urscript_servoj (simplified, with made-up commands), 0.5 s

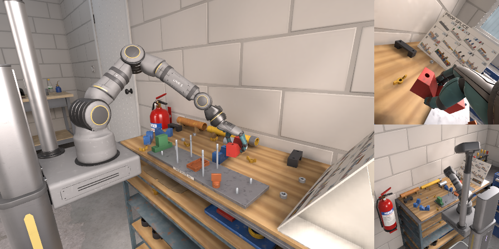R joints -16 44 -56 107 30 14 39, 470 -306 107, 24 -2 -97, 11 -99 4, 31, tips 14 17 105, 18 59 105, 4 61 105. Torso joints 575. Base. Camera -130 -712 411, 63 72 -28, 75 -66 -4
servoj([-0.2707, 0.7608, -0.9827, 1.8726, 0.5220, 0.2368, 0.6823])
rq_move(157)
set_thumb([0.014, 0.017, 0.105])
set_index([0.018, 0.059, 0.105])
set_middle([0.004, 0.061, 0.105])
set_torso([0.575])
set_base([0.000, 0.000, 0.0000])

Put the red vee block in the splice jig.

servoj([-0.0590, 0.7546, -0.9822, 1.8714, 0.5301, 0.2443, 0.6465])
rq_move(202)
set_thumb([0.015, 0.040, 0.098])
set_index([0.017, 0.044, 0.101])
set_middle([0.003, 0.052, 0.102])
